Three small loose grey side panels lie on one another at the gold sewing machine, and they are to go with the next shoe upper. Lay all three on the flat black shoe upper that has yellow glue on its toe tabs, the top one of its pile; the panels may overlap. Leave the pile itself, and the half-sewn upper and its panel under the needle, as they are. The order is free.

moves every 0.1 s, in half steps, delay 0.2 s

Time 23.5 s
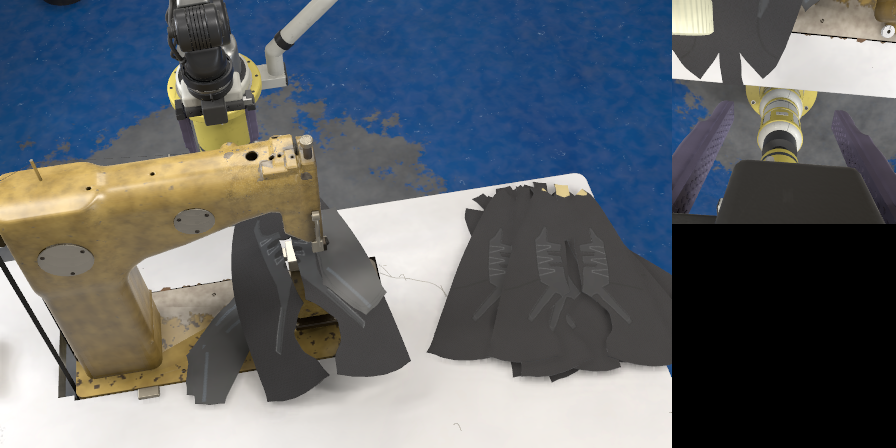C554 R447752465500600500401500484080e433664532

hold
R486512496496500498500
R465532490490498498500
R450552484485496497500
R441564479480496498500
R440570475477496498500
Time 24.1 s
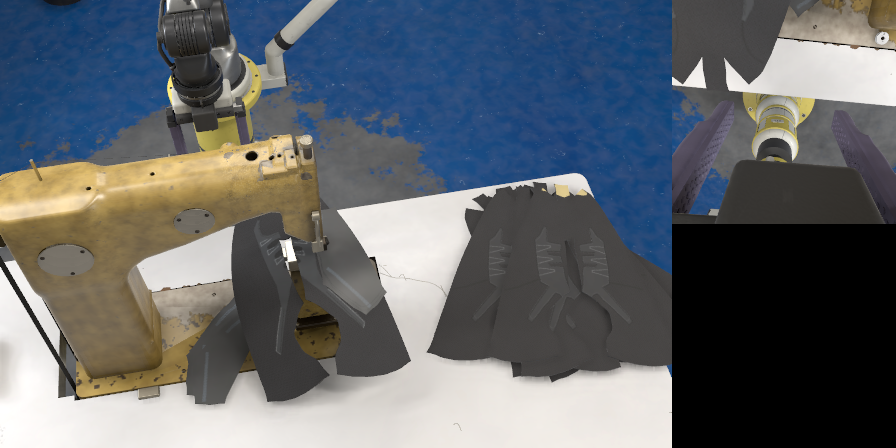C554 R441759463502600493402501482080e432664533

R447576471476496497500
R465582467475496495500
R483586462475496495500
R496580461478496495500
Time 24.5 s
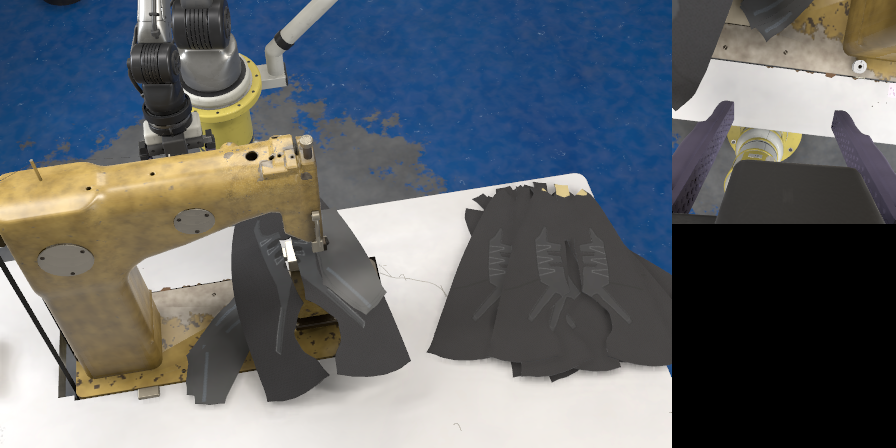C554 R430776457506597476402500479080e429667527

R503568466479496497500
R508558469479498497500
R512554471481498495500
R514550470483498496500e502570509
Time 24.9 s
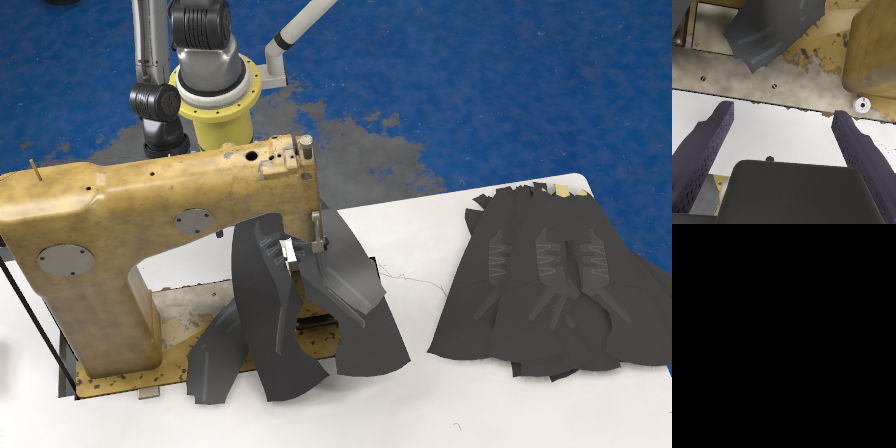C554 R430791449509592461403500477080e428676518

R514548467482500494500e503574513
R515546462481502495500e503582516
R512544440479508497500e505586503
R508534423481514495500e505574481
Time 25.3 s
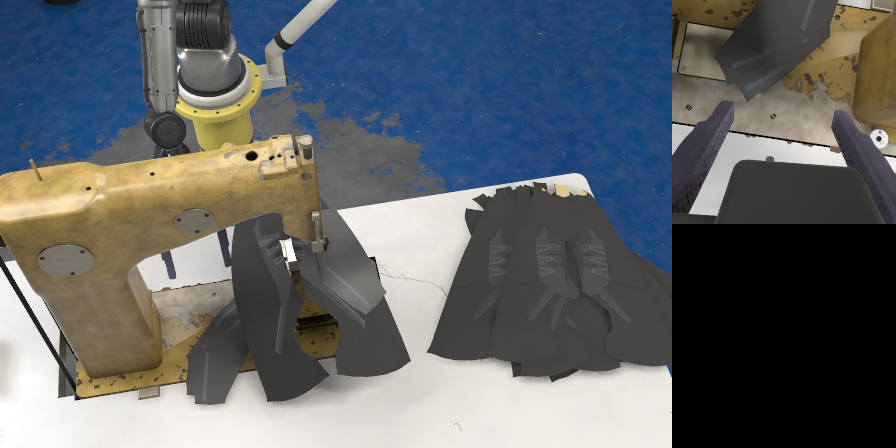C554 R432803442512586450403500477080e428692520

R503516419489516496500
R501502426496512498500
R502500441500508500500
R503502461500504500500
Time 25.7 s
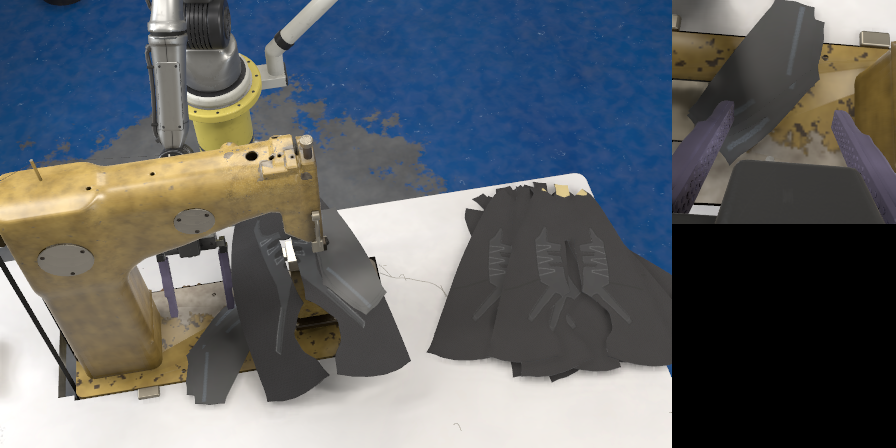C554 R433807426508581442401500487080e429702511

R503500482
hold
hold
R502500499
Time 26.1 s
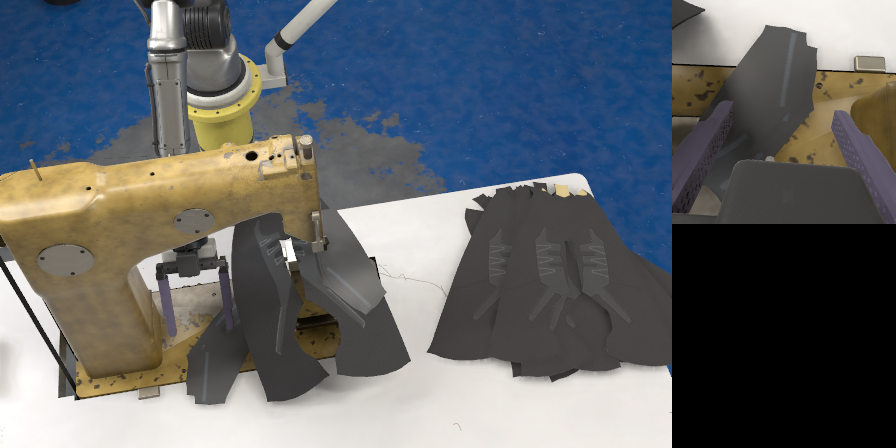C554 R433808421507581442401500489080e430702506

R502502493497502500500
R505508472494508500500
R510514453494514500500
R512518448494514500500
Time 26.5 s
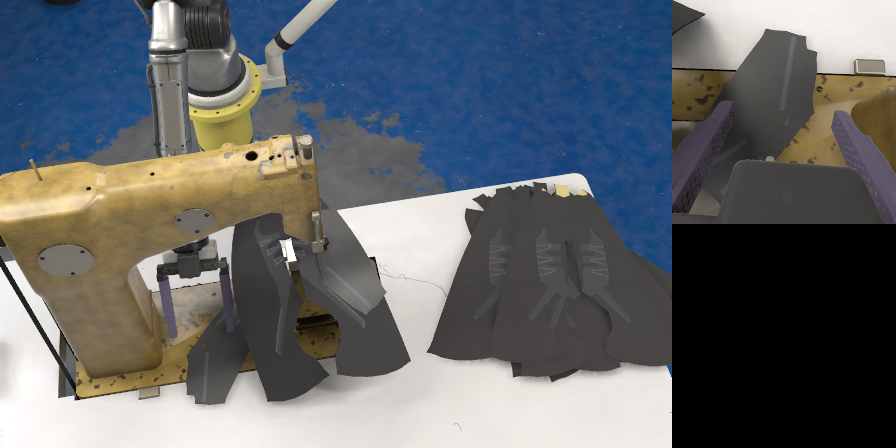C554 R433808418505580440400500492080e430705505

R509516451494512500500
R506518458494508500500
R504520465496506501500
R502524480497504500500
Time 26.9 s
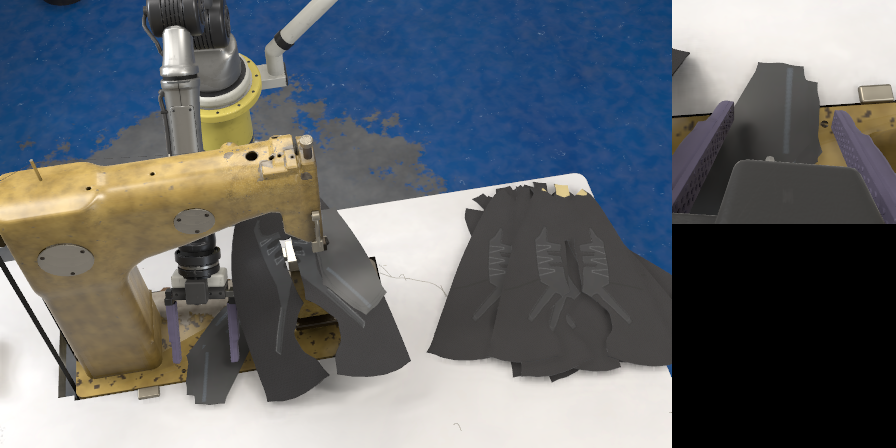C554 R435812407500577437400500501080e433712498

R501524492
R500520497
R500514500
R500508500
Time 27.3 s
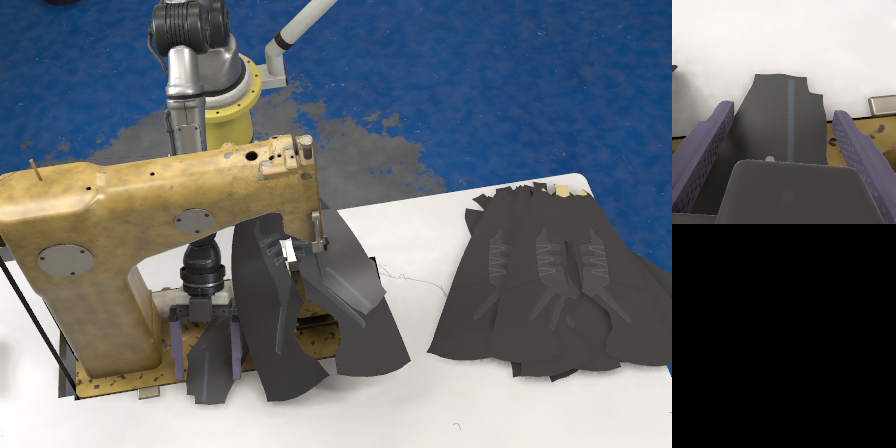C554 R436817404499577436400500502080e433718496

hold
hold
R500506500502500499460
R500506500502500499460
R501506502500498500460
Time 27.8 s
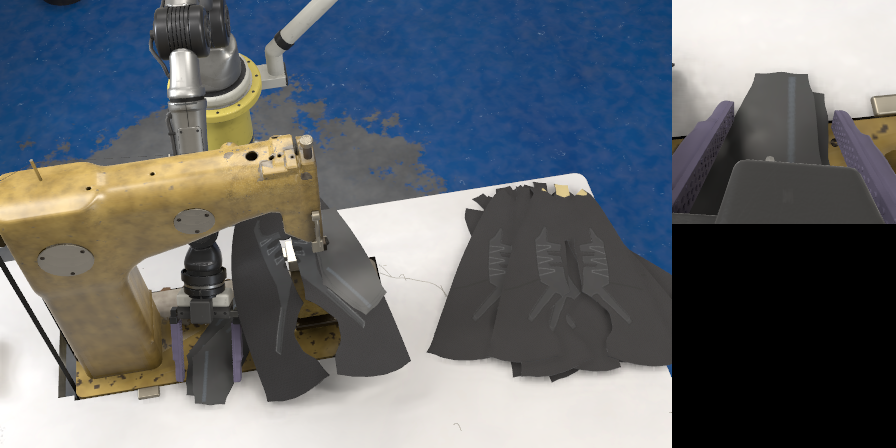C554 R436818404498576435400500503080e433719496

R501506502500498500490
R500506503502500499490
R500506503503500500490
R500506503501500502490
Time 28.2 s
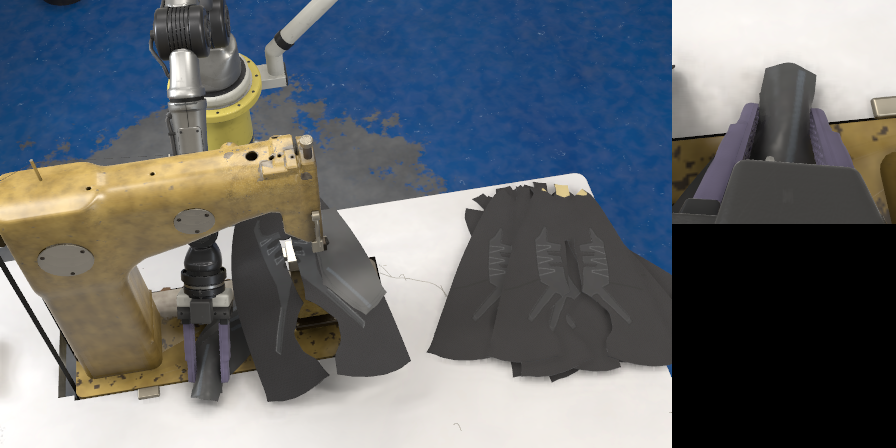C554 R436818404499576435400500502047e433719496

R500506503500500500490
hold
hold
hold
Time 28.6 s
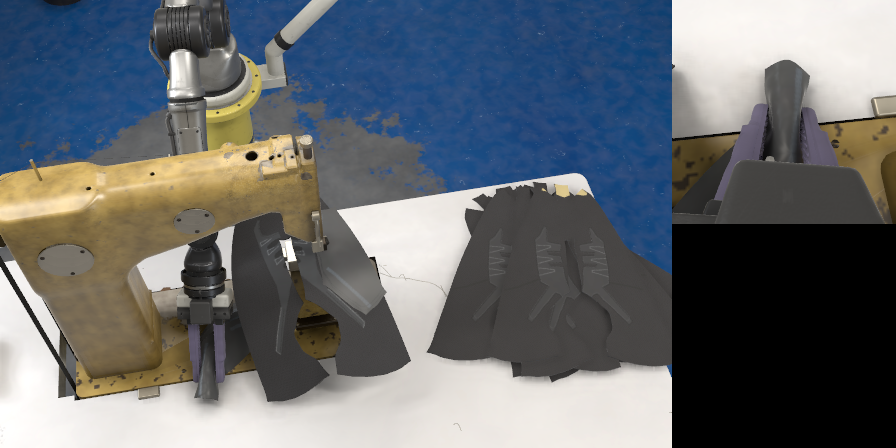C554 R436818404499576435400501502024e433719497

R500492506
R499476511
R498462520501498502500
R497456531501496502500
R495458541500494500500
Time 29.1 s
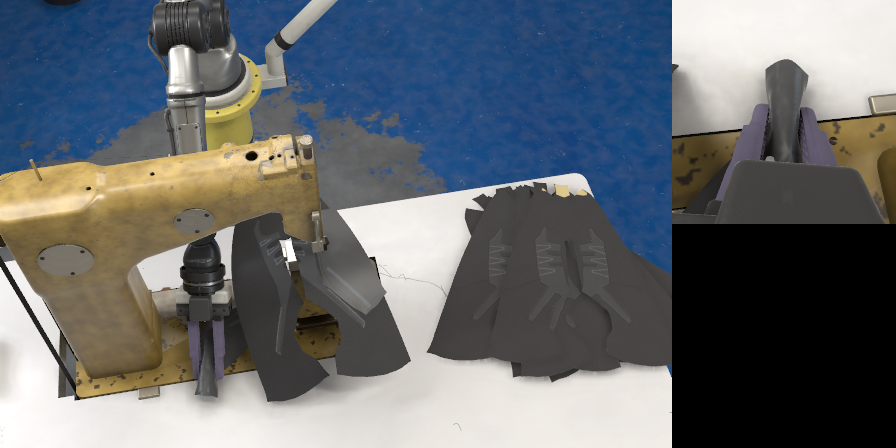C554 R436814405499576436400500502024e433714498

R493462548500492500500
R491470549500490500500
R492478543500490500500
R495486528
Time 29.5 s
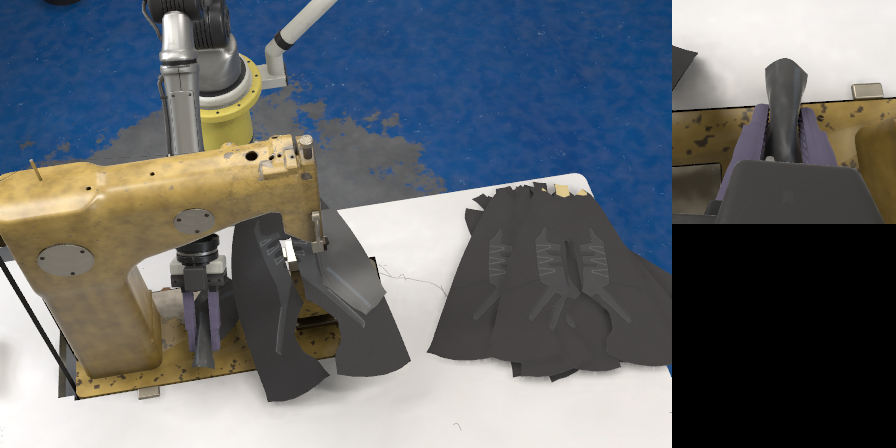C554 R434805415502576435400500497024e431706509

hold
hold
hold
R494486531506498500500
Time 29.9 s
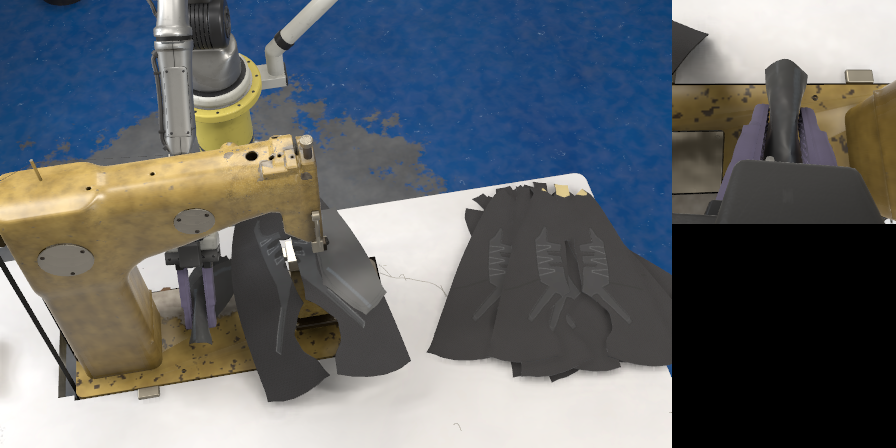C554 R434803420504576435400500493024e431704513

R489470559510498499500
R488458567513498500500
R490454566515496503500
R492456562517496501500
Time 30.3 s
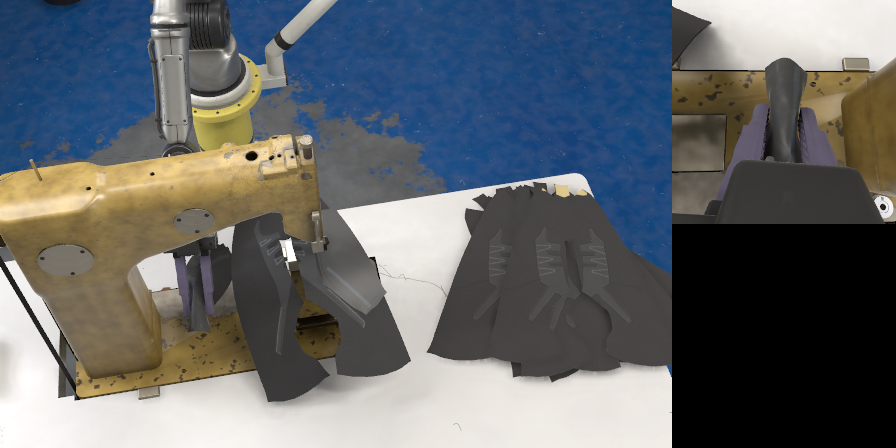C554 R432798428505579439400500492024e430693517

R493462550514498501500
R495466541511498501500
R495466538511498501500
R496466535511498501500e498446504
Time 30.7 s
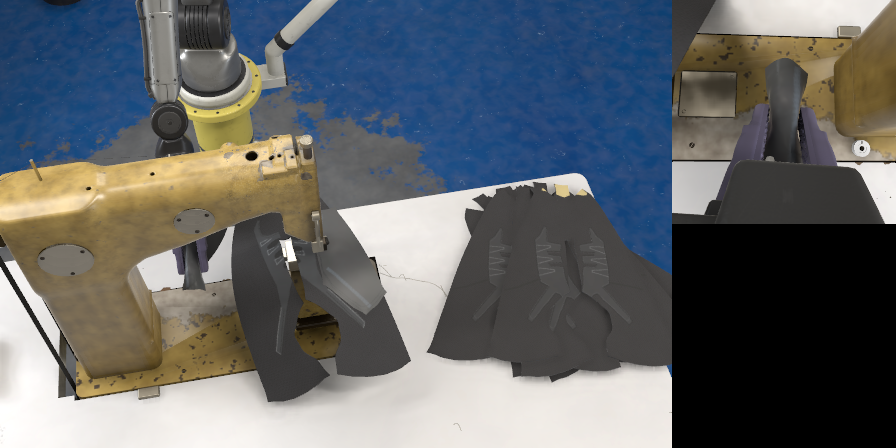C554 R431789440505585448401500490024e429677518

R499468530508498501500
R501470526506500500500
R501470526506500500500
R502468524506500500500
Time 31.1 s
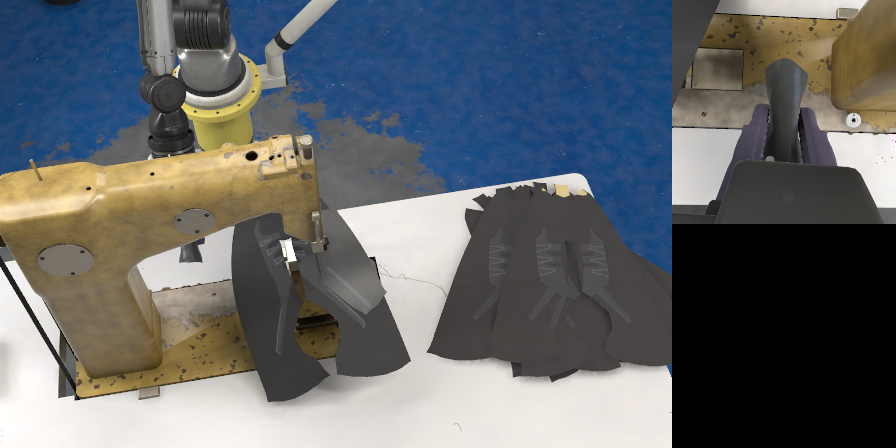C554 R430781448505588454401500489024e429666521

R505466525506500500500
R519450531506500500500
R538436539503502500500
R559440536
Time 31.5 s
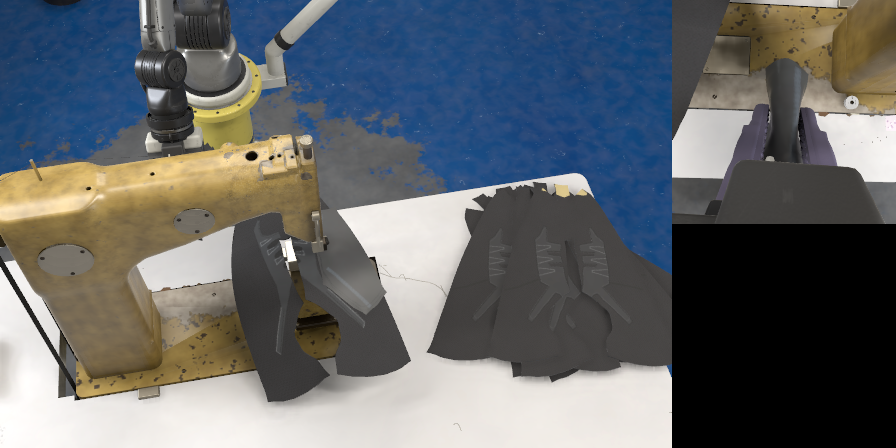C554 R431774454505591458401500488024e430662531

R581452528500504500500
R595466520497504500500
R604478515496502498500
R608488511496502498500
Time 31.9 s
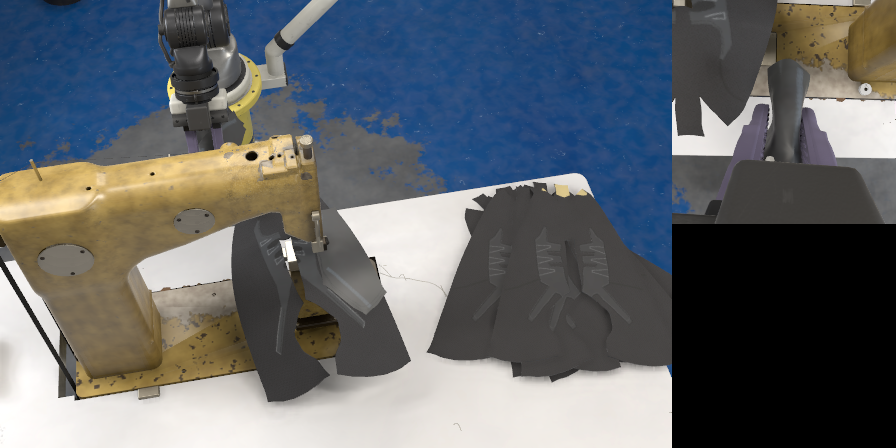C554 R446762461503591458400499491024e430662545

R609494508496502498500
R609500505
R609506502497502497500
R609512500495502497500e553514458
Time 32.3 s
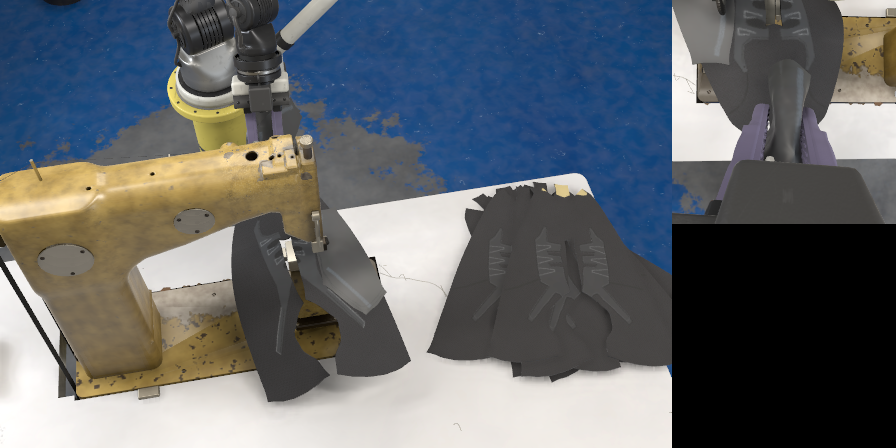C554 R469759463502589454400499492024e433662539

R608518498
R614524496496502498500
R606528492496502498500
R600532489496502498500
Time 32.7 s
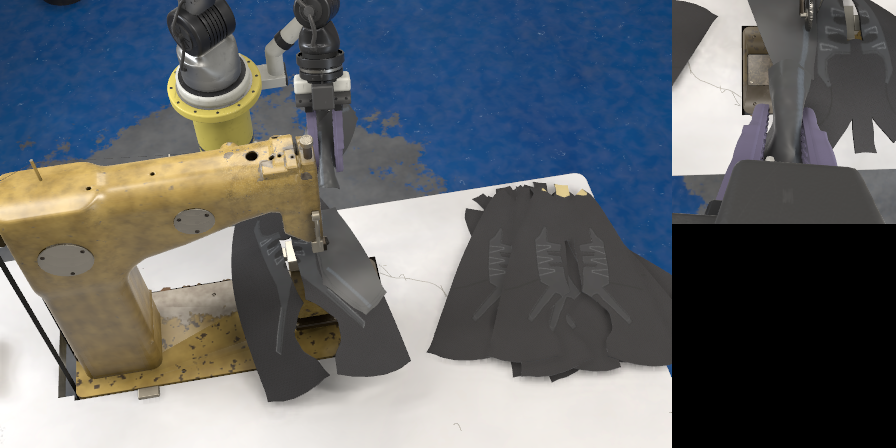C554 R492762463502587452400499494024e447665530

R599538487496502498500
R598542486495502497500
R595544483495502497500
R592548482494502500500
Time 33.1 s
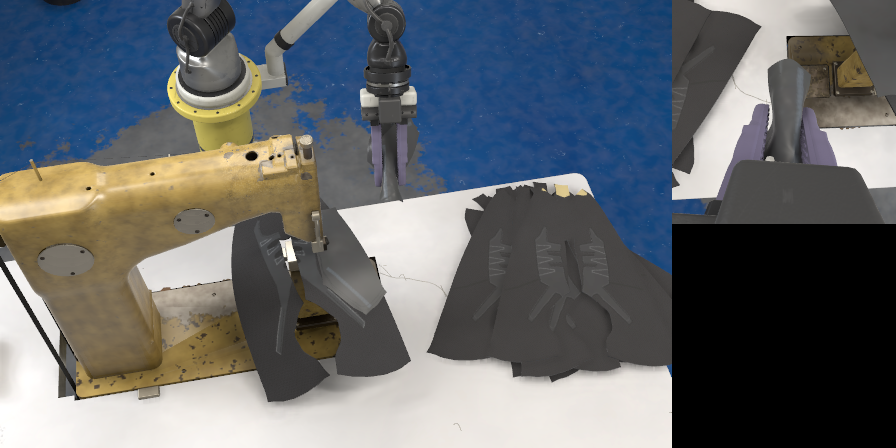C554 R515769460501586448400499496024e466673522

R591550481494502500500
R590552479496502498500
R587554479496502498500
R587556479494502500500
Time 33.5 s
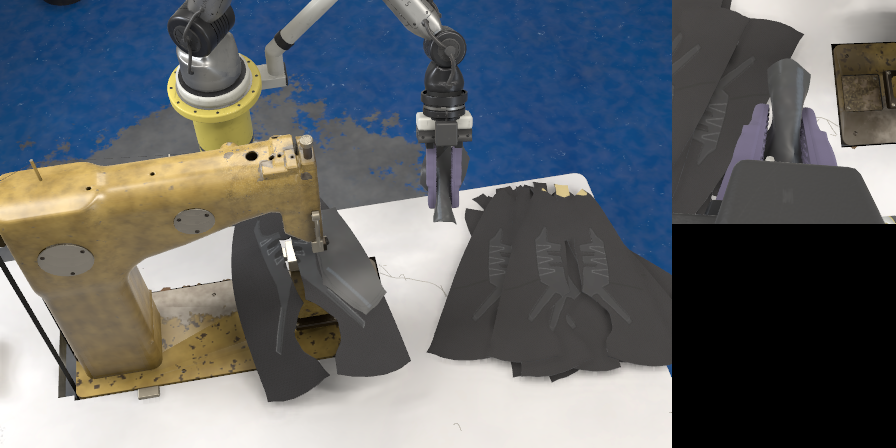C554 R535780456500584445400499498024e485686516

R586558478494502500500
R584560479494502500500
R583560477495502497500
R576558478495500497500
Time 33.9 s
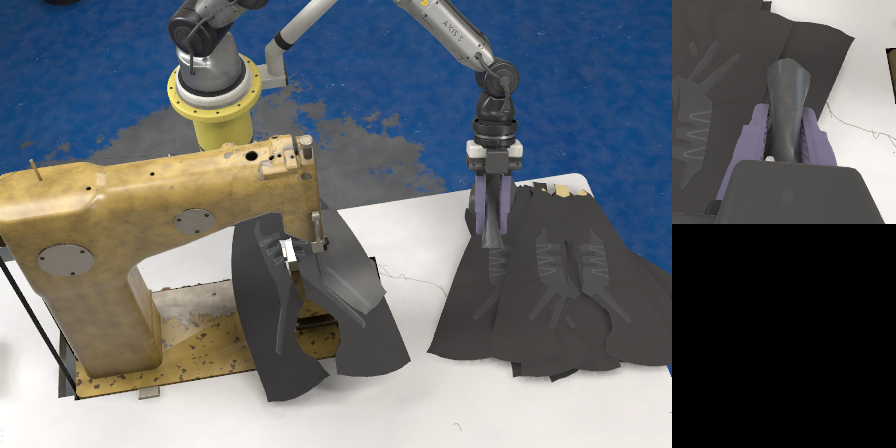C554 R554793451499582442400499501024e501704512

R565556482494500500500
R551554486
R537548488497500500500
R524538491
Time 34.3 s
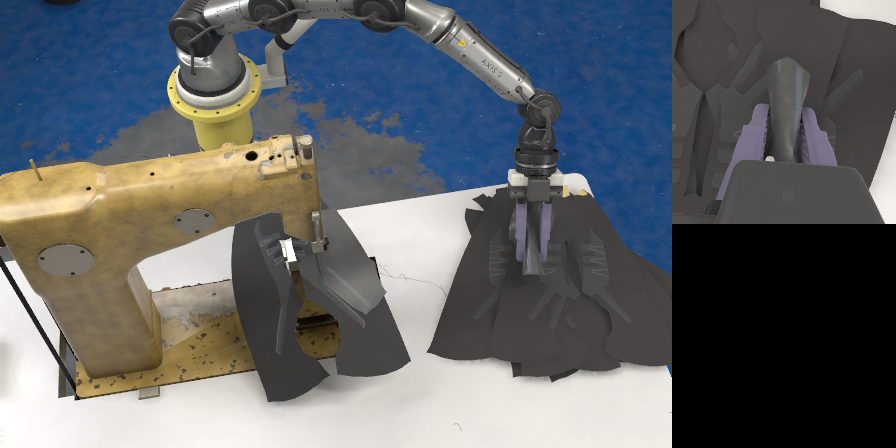C554 R570806447498579439400499502024e511725510

R512530495499500498500
R504518499
hold
R500502500
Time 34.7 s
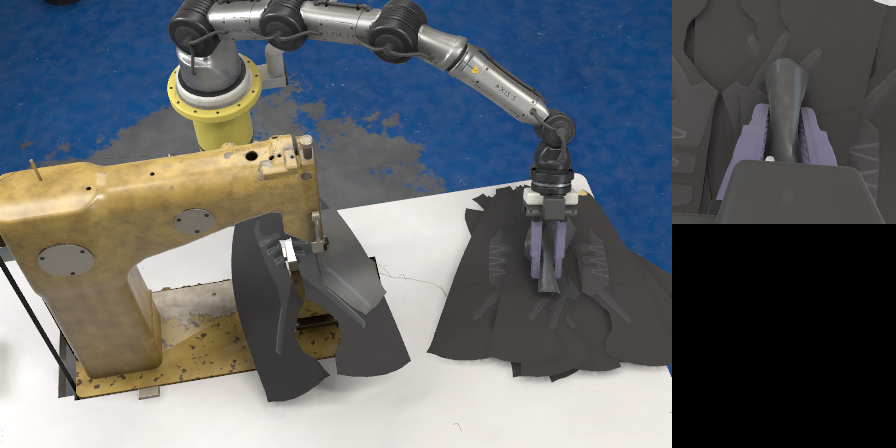C554 R574813445498579438400500502024e514733509

R500502500
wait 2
R500502500500500500540
R500502500500500500540
R500500500500500500540
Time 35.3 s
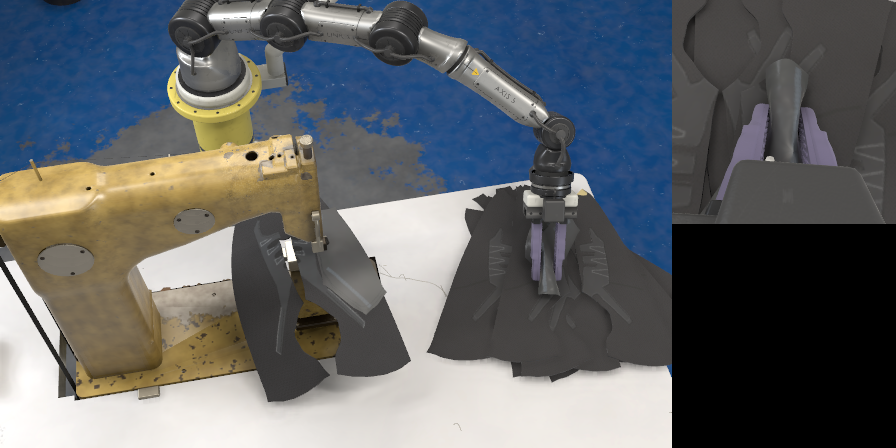C554 R574814446499579438400500502024e514733509

R500500500500500500536
hold
hold
R500492500
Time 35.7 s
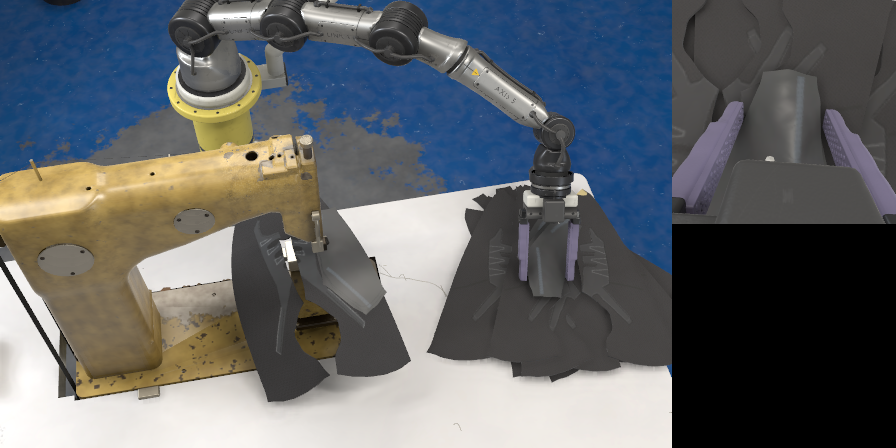C554 R574814446499579438400500502079e514734509

R498472501
R493452504503500500500
R485436510504500499500
R474430516507500499500
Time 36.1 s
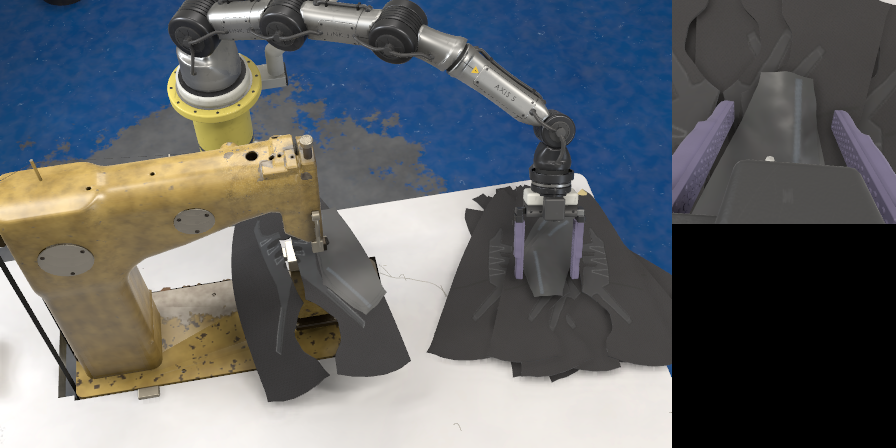C554 R574810446499579439400500502080e513729509

R467430523508500501500
R464438525511502501500
R467452523511502501500
R474468516
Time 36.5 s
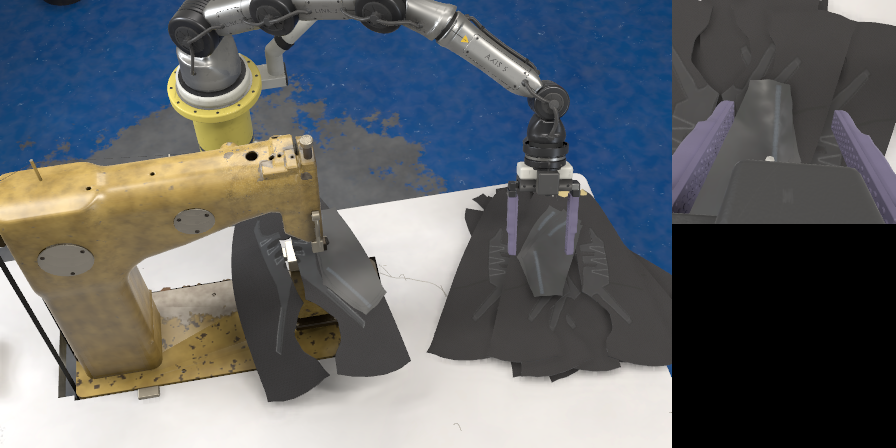C554 R568795450499582443400500502080e506712511

R489486509503500500500
R498498504
hold
hold
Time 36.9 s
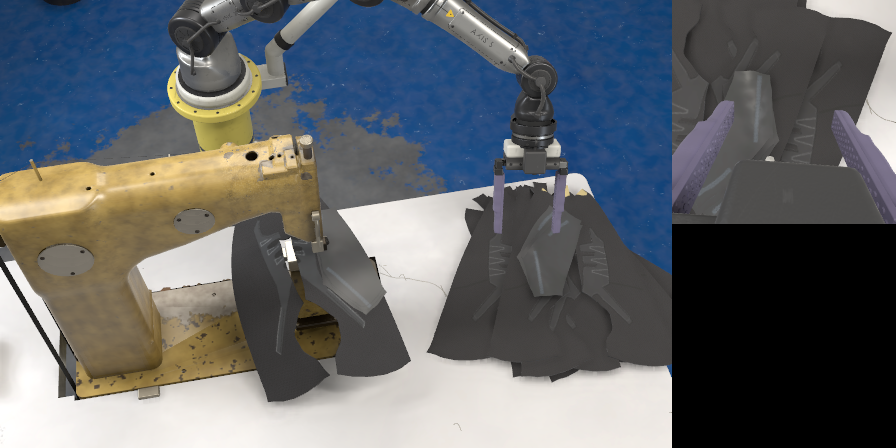C554 R564789453499585447400500502080e503706512

hold
hold
hold
hold
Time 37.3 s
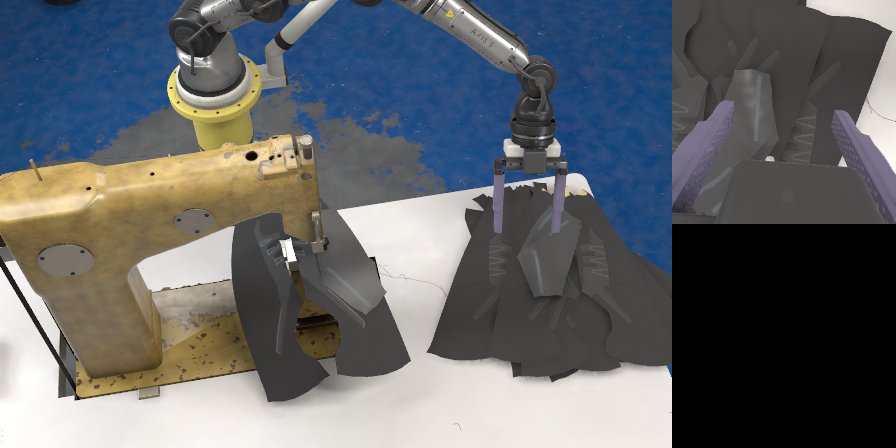C554 R564789453499585447400500502080e503707512

hold
hold
hold
hold
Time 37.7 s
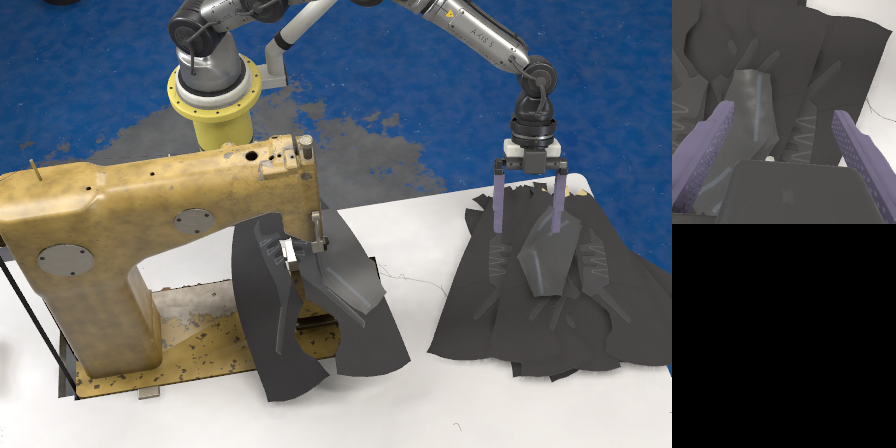C554 R564789453499585447400500502080e503707512

done
